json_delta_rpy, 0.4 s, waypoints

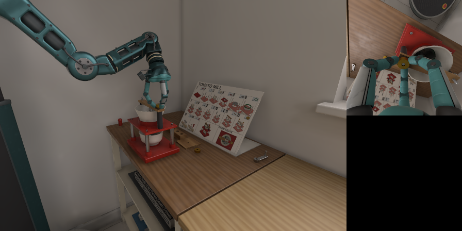R 448 290 234, 0 0 -100, -64 77 0, 23, tips 0 -23 151, 17 10 152, -15 9 151. Base. Camera 662 -374 420, -22 92 -32, 97 23 -1

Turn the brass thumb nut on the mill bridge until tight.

{"arm": {"position": {"x": -0.2, "y": -1.7, "z": -0.6}, "rotation": {"roll": 0.1, "pitch": 0.2, "yaw": 30.4}, "grip": 0.24, "thumb": {"thumb_x": 0.0, "thumb_y": -6.1, "thumb_z": 0.5}, "index": {"index_x": 7.2, "index_y": 4.2, "index_z": -0.8}, "middle": {"middle_x": -7.9, "middle_y": 4.8, "middle_z": -0.3}}}
